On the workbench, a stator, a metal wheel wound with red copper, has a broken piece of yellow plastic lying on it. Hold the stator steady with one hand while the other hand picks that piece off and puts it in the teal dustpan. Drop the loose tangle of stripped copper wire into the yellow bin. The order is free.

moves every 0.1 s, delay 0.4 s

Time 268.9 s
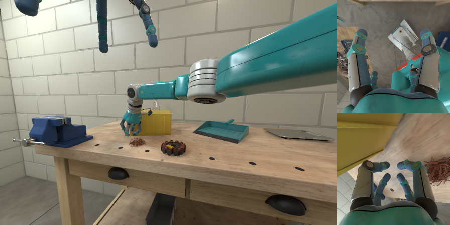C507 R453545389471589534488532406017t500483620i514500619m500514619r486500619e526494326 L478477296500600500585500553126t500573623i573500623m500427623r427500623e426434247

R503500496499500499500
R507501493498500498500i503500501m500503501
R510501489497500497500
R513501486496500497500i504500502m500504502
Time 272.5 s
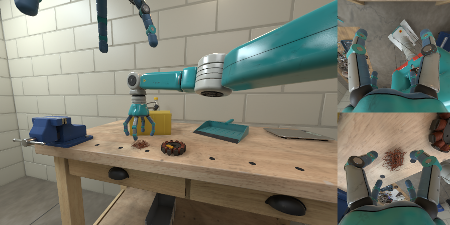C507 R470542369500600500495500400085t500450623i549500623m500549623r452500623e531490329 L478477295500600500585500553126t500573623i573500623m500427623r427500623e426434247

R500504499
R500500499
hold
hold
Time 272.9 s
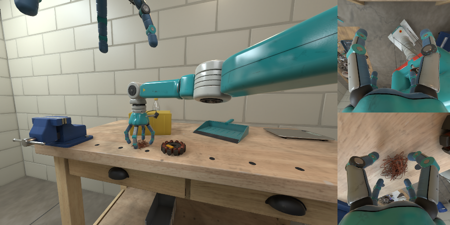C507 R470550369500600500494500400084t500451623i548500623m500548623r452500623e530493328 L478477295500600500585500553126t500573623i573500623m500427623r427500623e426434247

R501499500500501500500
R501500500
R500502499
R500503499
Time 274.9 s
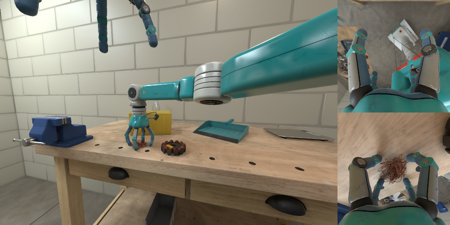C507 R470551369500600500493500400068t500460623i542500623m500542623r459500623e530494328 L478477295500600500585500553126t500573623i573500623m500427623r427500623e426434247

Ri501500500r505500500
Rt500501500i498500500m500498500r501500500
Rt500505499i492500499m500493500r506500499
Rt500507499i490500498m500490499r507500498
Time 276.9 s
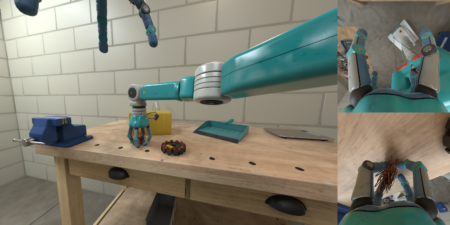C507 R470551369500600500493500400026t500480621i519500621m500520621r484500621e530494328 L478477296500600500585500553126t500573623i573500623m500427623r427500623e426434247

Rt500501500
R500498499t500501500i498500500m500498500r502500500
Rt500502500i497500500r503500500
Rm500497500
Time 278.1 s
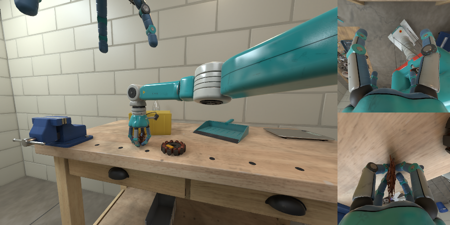C507 R470551369500600500493500400016t500486621i513500621m500516621r489500621e530494328 L478477296500600500585500553126t500573623i573500623m500427623r427500623e426434247

R501495499t500499501i499500500m500499500r501500500
R501494499i500500499
R500493499i500500499
R500493499
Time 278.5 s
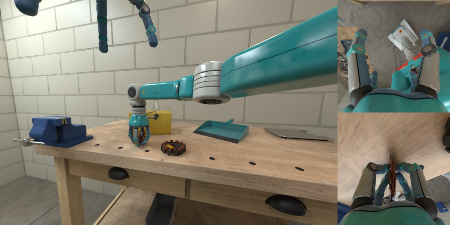C507 R470550369500600500493500400015t500487621i513500621m500515621r489500621e530493328 L478477295500600500585500553126t500573623i573500623m500427623r427500623e426434247

R501491499
R501487499i499500501
R501481500
R501474501i499500500
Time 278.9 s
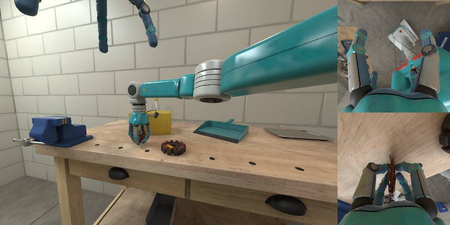C507 R470548369500600500493500400017t500486622i513500620m500516621r488500622e530492328 L478477295500600500585500553126t500573623i573500623m500427623r427500623e426434247

R503468504502501502500t500501500
R506464508507505505500
R509459514511509509500
R512454521513511512500
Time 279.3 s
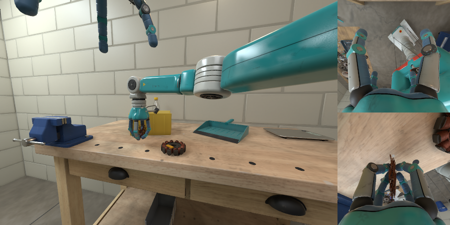C507 R470540369500600500493500400017t500486622i513500621m500516621r488500622e531488329 L478477295500600500585500553126t500573623i573500623m500427623r427500623e426434247

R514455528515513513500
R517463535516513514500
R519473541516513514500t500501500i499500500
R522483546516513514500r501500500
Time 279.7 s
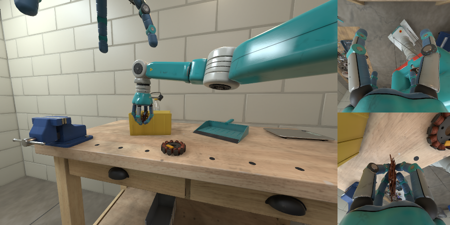C507 R473522377488598515480513403016t500486622i513500621m500516621r488500622e543481334 L478477295500600500585500553126t500573623i573500623m500427623r427500623e426434247

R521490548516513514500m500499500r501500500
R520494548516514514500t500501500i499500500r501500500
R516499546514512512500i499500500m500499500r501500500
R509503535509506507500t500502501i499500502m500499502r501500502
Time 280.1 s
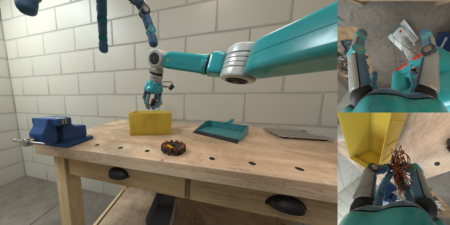C507 R481510396474587542457529414014t500487622i513500621m500515621r490500621e556479336 L478477296500600500585500553126t500573623i573500623m500427623r427500623e426434247

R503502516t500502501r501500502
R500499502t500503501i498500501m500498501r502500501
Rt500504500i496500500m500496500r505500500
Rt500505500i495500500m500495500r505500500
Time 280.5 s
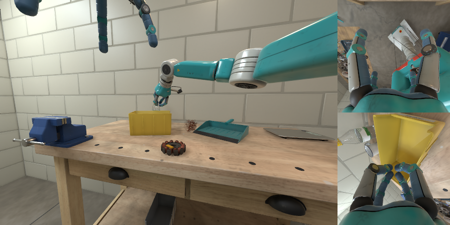C507 R488510416469572562439535429012t500488622i512500622m500514622r490500622e560483337 L478477296500600500585500553126t500573623i573500623m500427623r427500623e426434247

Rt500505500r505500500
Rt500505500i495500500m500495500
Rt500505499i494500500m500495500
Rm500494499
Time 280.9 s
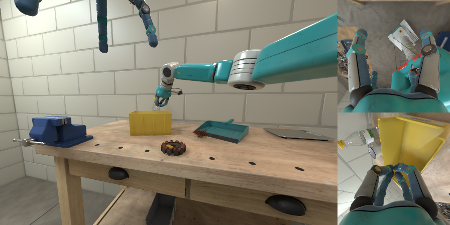C507 R488510416469572563439536429006t500492623i509500623m500511623r493500624e559483337 L478477296500600500585500553126t500573623i573500623m500427623r427500623e426434247

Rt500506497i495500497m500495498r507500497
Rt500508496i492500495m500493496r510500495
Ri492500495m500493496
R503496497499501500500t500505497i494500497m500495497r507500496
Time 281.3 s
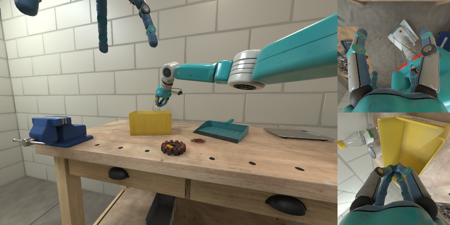C507 R488510416469572563439536429002t500493625i507500625m500509625r493500625e559483337 L478477295500600500585500553126t500573623i573500623m500427623r427500623e426434247

R511493492497502499500t500488501i511500501m500511501r489500501
R519489486494503499500t500471501i534500501m500533501r466500501
R527487481491504498500t500459499i538500500m500540500r462500500
R534487476489506497500t500470498i534500498m500533499r466500498
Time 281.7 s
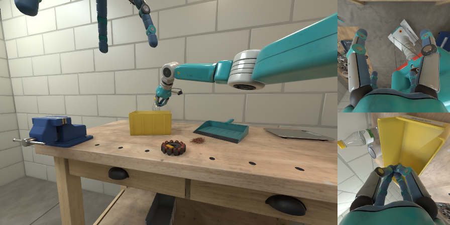C507 R488510416470572562439535429001t500493625i507500624m500508624r494500625e560482337 L478477296500600500585500553126t500573623i573500623m500427623r427500623e426434247

R539489472487507497500t500483497m500518497r480500497
R543494470485508496500m500508498
R545499470484508496500
R542506471484508496500
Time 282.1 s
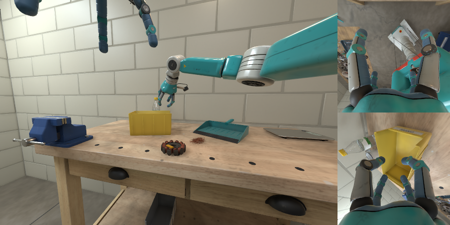C507 R499505408476580555435528430074t500456625i541500625m500543625r460500625e569479337 L478477296500600500585500553126t500573623i573500623m500427623r427500623e426434247

R539517472484509496500
R535528476483509496500
R529537481483509496500
R523541485485508496500
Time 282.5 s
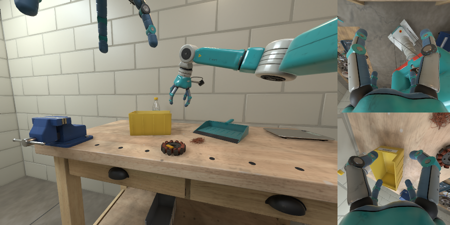C507 R518505395486592538427517433088t500450623i551500623m500551623r450500623e583476335 L478477296500600500585500553126t500573623i573500623m500427623r427500623e426434247

R518539488487507497500
R514534490489506497500
R510527492492505498500
R508520495494504498500
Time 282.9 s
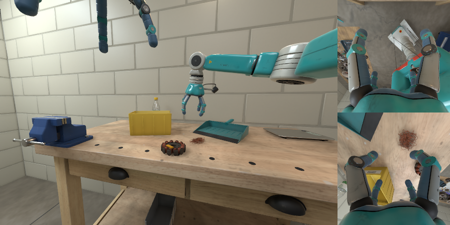C507 R531521386495599516420506441088t500450623i551500623m500551623r449500623e590481333 L478477296500600500585500553126t500573623i573500623m500427623r427500623e426434247

R506514496496502499500
R504508497497501500500
hold
hold
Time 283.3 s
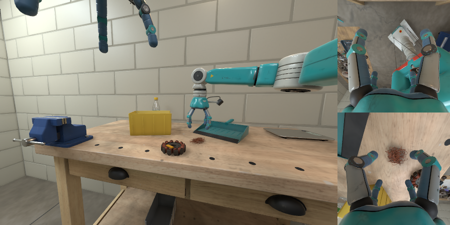C507 R537534382500600503415501447088t500450623i551500623m500551623r449500623e591486333 L478477295500600500585500553126t500573623i573500623m500427623r427500623e426434247

hold
hold
R497508497500505500500t500501500i499500500m500499500r501500500
R494518495500509500500
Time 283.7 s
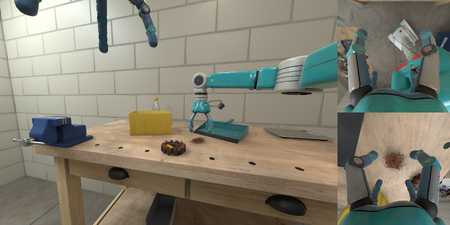C507 R538537382500600500415500448088t500450623i551500623m500551623r449500623e591487332 L478477296500600500585500553126t500573623i573500623m500427623r427500623e426434247

R495523495500509500500
R497522497500507500500
R499517498
R500512499
R500505499
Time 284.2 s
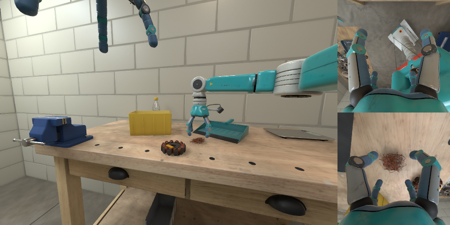C507 R536544380500600500410500457086t500450623i550500623m500550623r450500623e591490332 L478477296500600500585500553126t500573623i573500623m500427623r427500623e426434247

hold
hold
R501499499
R501500500
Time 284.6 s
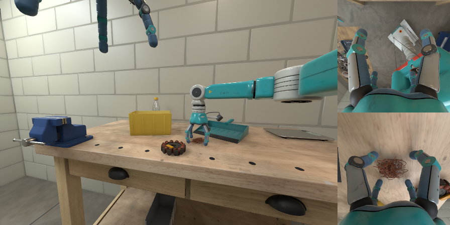C507 R535550380500600500409500459086t500450623i550500623m500550623r450500623e590493332 L478477296500600500585500553126t500573623i573500623m500427623r427500623e426434247

R500502500
R500503499
R501503499
R500498499i499500500
hold
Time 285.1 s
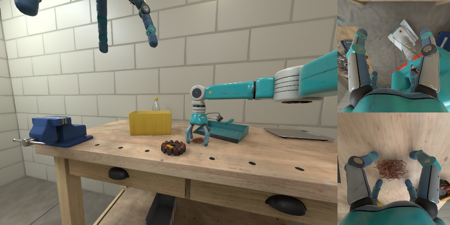C507 R535551380500600500409500459086t500450623i550500623m500550623r450500623e590494332 L478477296500600500585500553126t500573623i573500623m500427623r427500623e426434247

hold
R501499499
hold
hold
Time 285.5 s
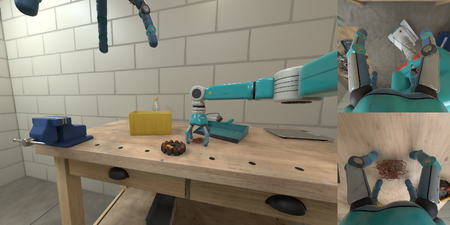C507 R535551380500600500409500459086t500450623i550500623m500550623r450500623e590494332 L478477296500600500585500553126t500573623i573500623m500427623r427500623e426434247

Rt500504500i495500500m500495500r505500500
R501498499
Rt500504500i495500500m500495500
Rt500504500i495500500m500495500r505500500
Rt500505500i495500500m500495500r505500500
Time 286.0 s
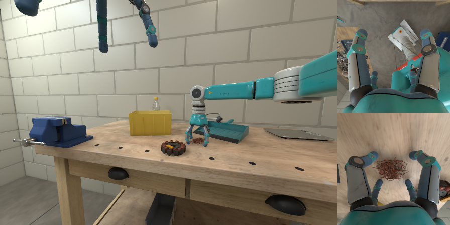C507 R535551380500600500409500459084t500451623i549500623m500549623r451500623e590494332 L478477296500600500585500553126t500573623i573500623m500427623r427500623e426434247

Rt500505500i495500500m500495500r505500500
Rt500505500i495500500m500495500r505500500
Rt500505500i495500500m500499500r505500500
Rt500499500i495500500r500500499
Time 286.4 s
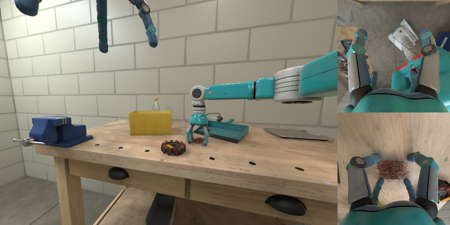C507 R535551380500600500409500459073t500457623i543500623m500543623r457500623e590493332 L478477296500600500585500553126t500573623i573500623m500427623r427500623e426434247

Ri495500500r499500500
Rt500501500i499500500r501500500
Rt500506499i495500499m500494499r507500499
Rt500508499i492500498m500490499r511500499
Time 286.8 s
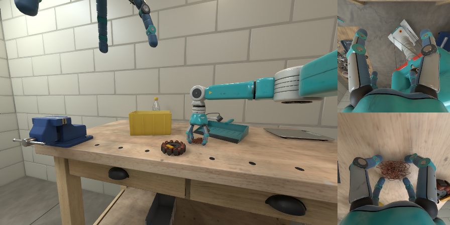C507 R535550380500600500409500459068t500460623i538500623m500541623r460500623e590493332 L478477296500600500585500553126t500573623i573500623m500427623r427500623e426434247

hold
Rm500491499r509500499
Rm500491499
hold
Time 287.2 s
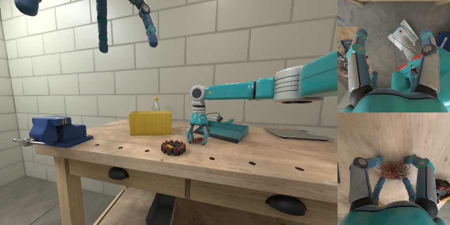C507 R535550380500600500409500459062t500464623i532500622m500539623r462500623e590493332 L478477295500600500585500553126t500573623i573500623m500427623r427500623e426434247

hold
Rm500493499
R501501499500500499500i497501500r507501499
Ri497501500r507501499
Ri497501500r507501499
Ri497501499r507501498
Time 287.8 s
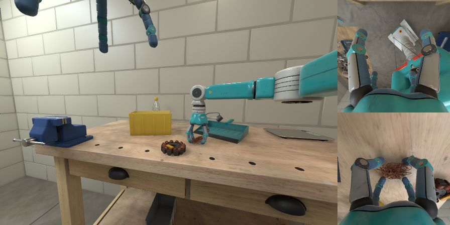C507 R535550380499600500409500459059t500465622i531500622m500538623r464500623e591493332 L478477295500600500585500553126t500573623i573500623m500427623r427500623e426434247

Ri497501499r507501499
Ri497501499r507501499
Ri498501500r506501499
Ri498501500r506501499
Ri498502500m499492499r506502499
Ri497502499r506502499
Ri497502499r507502499
Ri497502499r507502499
Ri498502500m499493499r507502499
Ri498502500m499493499r507502499
R501500499i498502500r507502499
Ri497502499m499492498r507502498
Rt500501500i497502499m499492498r507502498
R501500499i497502499m499493499r506502499
R501499499i498502499m499493499r505502499
Ri498502499r504502499
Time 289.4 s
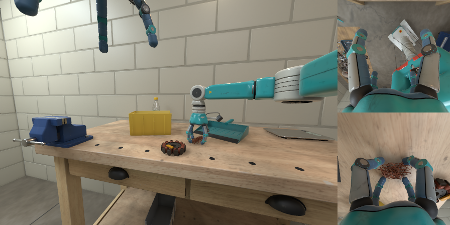C507 R535550380499600500409500459059t500465622i532500623m500538623r464500623e591493332 L478477296500600500585500553126t500573623i573500623m500427623r427500623e426434247

R501499499i498502499r504502499
Ri498502500r504502500
R501499499i498502500m500495499r503502500
Ri498502500r503502500
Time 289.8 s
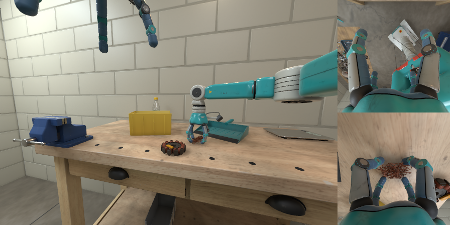C507 R535550380500600500409500459058t500465623i531500622m500536622r465500622e590493332 L478477296500600500585500553126t500573623i573500623m500427623r427500623e426434247

Ri498502500r503502500
Rt500502500i498501500r503501500
Ri498501500r503501500
Ri498501499r503501499
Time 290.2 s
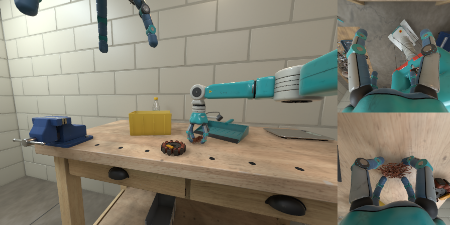C507 R535549380500600500409500459057t500465623i531500622m500535622r466500622e591493332 L478477296500600500585500553126t500573623i573500623m500427623r427500623e426434247

R500499500t500502499i498501499r503501499
R500498500i498501499r503501499
R501497499t500506499i495501499m500492499r506501499
R501497499i495501500r506501500
Ri496501500r505501500
R500498499i497500499r504502499
R500498499r504502499
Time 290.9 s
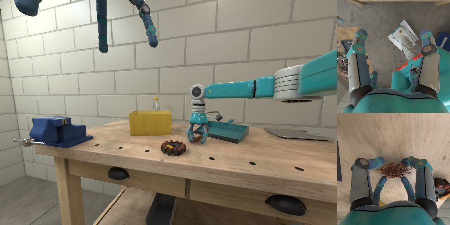C507 R535549380500600500409500459055t500466622i530500622m500534622r467500622e590493332 L478477296500600500585500553126t500573623i573500623m500427623r427500623e426434247

Rt500504500i495500499m500494499r506502499
R500497500r506500499
hold
Rt500503500i496500500m500495500r505500500
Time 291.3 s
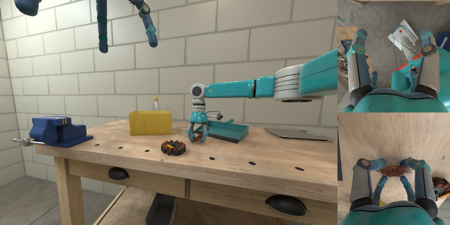C507 R535548380500600500409500459046t500470622i526500621m500530622r470500622e590492332 L478477296500600500585500553126t500573623i573500623m500427623r427500623e426434247

R501498499t500504500i496500500r504500500
Rm500496499r504500499
Rt500504499i496500499m500496499r505500499
Ri497500500m500497500r503500500
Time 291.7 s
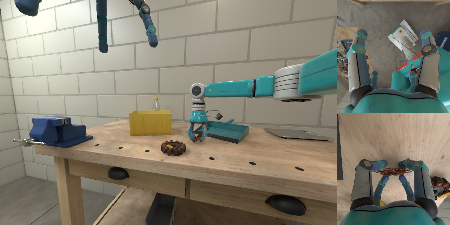C507 R535548380500600500409500459039t500474622i522500621m500526621r475500621e590492332 L478477296500600500585500553126t500573623i573500623m500427623r427500623e426434247

Rt500501500i499500500m500499500r501500500
Ri499500500m500499500r501500500
Rt500501500m500499500
hold
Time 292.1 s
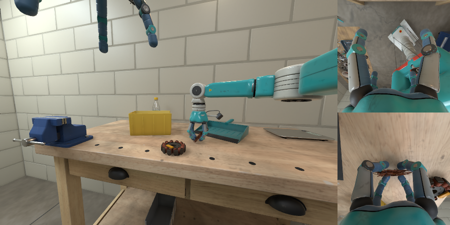C507 R535548380500600500409500459030t500478621i518500621m500522621r480500621e590492332 L478477296500600500585500553126t500573623i573500623m500427623r427500623e426434247

hold
R500498499i499500500
R500497499m500498500
R500496499m500499500
R501495499
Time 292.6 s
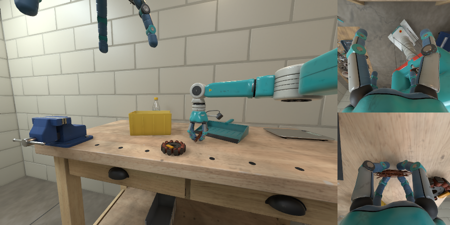C507 R535548380500600500409500459029t500479621i518500621m500521621r480500621e590492332 L478477296500600500585500553126t500573623i573500623m500427623r427500623e426434247

R501494499
R500494500
R500493500
R500492499
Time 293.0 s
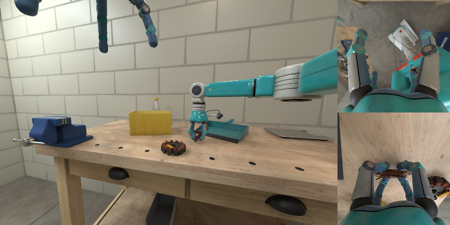C507 R535547380500600500409500459027t500480621i517500621m500521621r481500621e591492332 L478477296500600500585500553126t500573623i573500623m500427623r427500623e426434247

R501488499t500501502i499500502m500499502r500500502
R500484499
R499478500t500502501m500498501r501500501
R497473502501501501500t500505500i496500500m500496500r504500500
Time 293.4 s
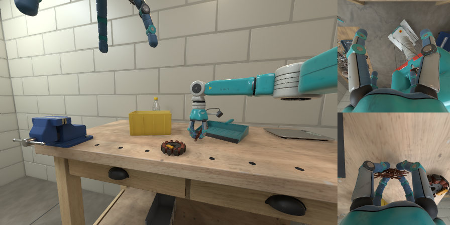C507 R535545380500600500409500459027t500480621i517500621m500521621r481500621e590491332 L478477296500600500585500553126t500573623i573500623m500427623r427500623e426434247

R494470505503505504500t500505500i495500500m500495500r504500500
R491468507505510507500t500505500r504500500
R491473507505511507500t500505500i495500500m500495500r504500500
R495486504503506504500t500505500i495500500m500495500r504500500
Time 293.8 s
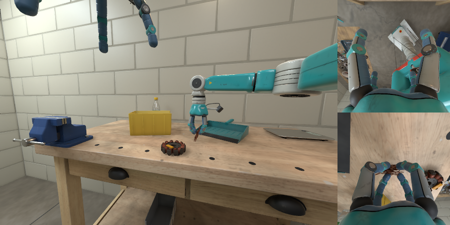C507 R535537380500600500409500460025t500481623i516500623m500520623r481500623e590487333 L478477296500600500585500553126t500573623i573500623m500427623r427500623e426434247

Rt500505500i495500500m500495500r504500500
Rt500505500i495500500m500495500r504500500
Rt500505500i495500500m500495500r504500500
R500498499t500505500i495500500m500495500r505500501
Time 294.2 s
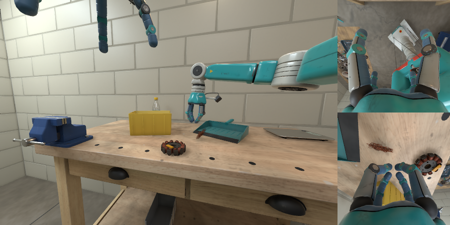C507 R531526383492599507404494471013t500488623i511500623m500514623r486500623e590484333 L478477295500600500585500553126t500573623i573500623m500427623r427500623e426434247

Rt500505499i495500499m500494499r505500500
Rm500494499r506500499
Rt500505498i493500497m500495498r505500498
Rt500507497i490500495m500492496r507500496
